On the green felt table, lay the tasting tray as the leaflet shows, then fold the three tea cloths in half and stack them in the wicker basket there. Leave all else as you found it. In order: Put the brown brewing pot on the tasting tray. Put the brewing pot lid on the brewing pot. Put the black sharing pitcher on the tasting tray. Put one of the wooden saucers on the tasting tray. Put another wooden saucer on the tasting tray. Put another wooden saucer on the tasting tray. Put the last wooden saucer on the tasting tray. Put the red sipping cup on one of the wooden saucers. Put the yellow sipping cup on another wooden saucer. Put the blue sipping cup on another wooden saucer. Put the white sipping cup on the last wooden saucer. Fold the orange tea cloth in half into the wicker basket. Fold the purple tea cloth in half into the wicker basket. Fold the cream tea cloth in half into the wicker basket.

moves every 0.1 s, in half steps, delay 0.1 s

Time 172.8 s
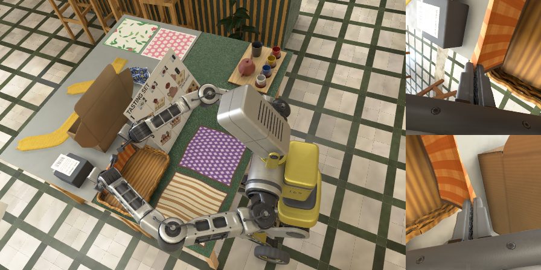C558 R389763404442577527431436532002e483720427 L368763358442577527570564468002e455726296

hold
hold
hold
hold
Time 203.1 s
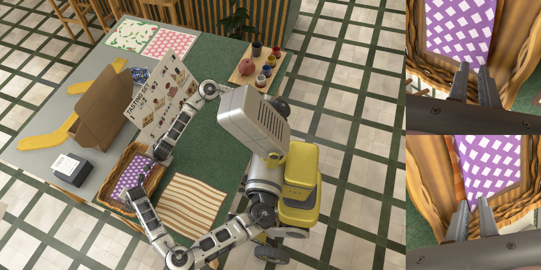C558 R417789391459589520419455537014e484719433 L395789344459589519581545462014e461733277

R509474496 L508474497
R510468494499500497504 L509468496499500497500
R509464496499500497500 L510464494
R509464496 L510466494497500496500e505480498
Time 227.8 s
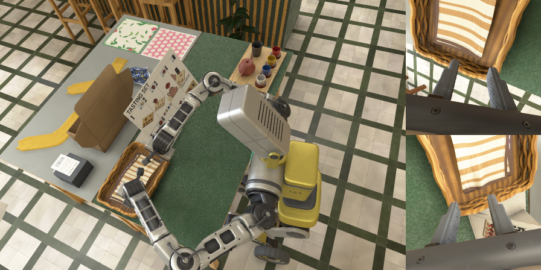C558 R424771388465592517417461539040e488712435 L402771341464592516583539461040e465725275

hold
R500500500500500500513 L500498500501500498513
R516490495497500496500 L515490492498500495500
R538478488496500491514 L532478483496502491513
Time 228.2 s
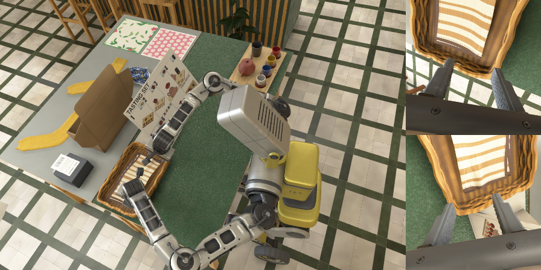C558 R425771388466593517416462539053e488712435 L403770340466593516584537461053e465725274

R549468485493500487500 L543468478495502488500
R550468483493500487513 L544468476494500486514
R549470485493500487500 L544470476494500486500
R551470484493500487508 L544470476493502487507
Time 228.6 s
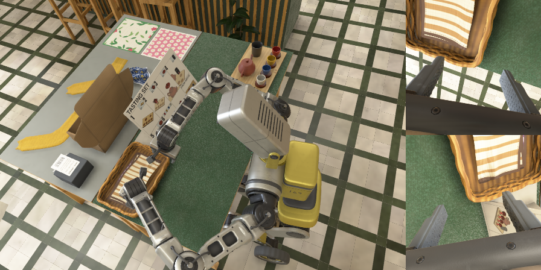C558 R435764384474596512413472541080e490709437 L412764335475596512587528459080e468723271

R555472486493500487500e513482509 L548472478493502487500e516482491
R557474490494500486507e515482510 L551474480494500486508
R559476491494500486500e513486514 L556476480492498485500
R559478491492500485508e512490515 L556476480492500485507
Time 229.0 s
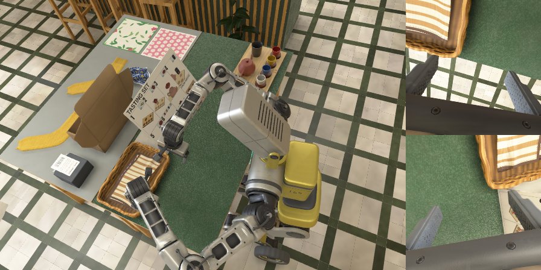C558 R448758382484598507411482542095e493705440 L423758331484599507589517458095e471720269

R559478491492500485500e510490515 L555476481492500485500
R561478491493500483507e510492515 L555478481493500483508
R561478491493500483500e511492513 L553476481493500483500
R558476492494500486500 L553478481492500485500
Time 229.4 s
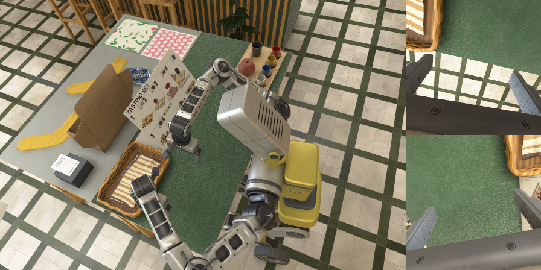C558 R460753380496600502410495543110e496703443 L435753327496600502590504457110e474718267

R539484494496500491500 L537484486494500490500
R515494497 L514494494
hold
L499500502
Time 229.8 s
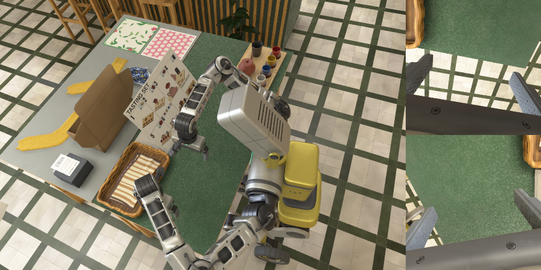C558 R466751379499600500410500543110e497703444 L440751325500600500590499457110e475717266

R500500500
hold
hold
hold
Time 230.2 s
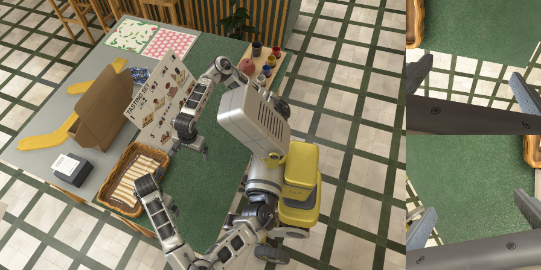C558 R466751379500600500410500543110e497703444 L440751325501600500590499457110e475717266

hold
hold
hold
hold
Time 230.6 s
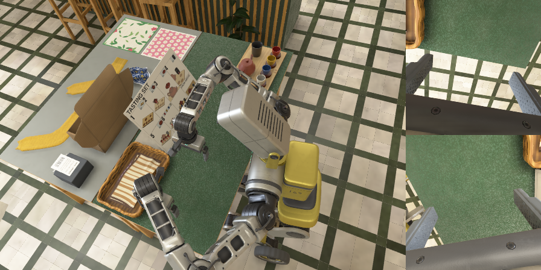C558 R466751379500600500410500543110e497703444 L440751325501600500590499457110e475717266

done
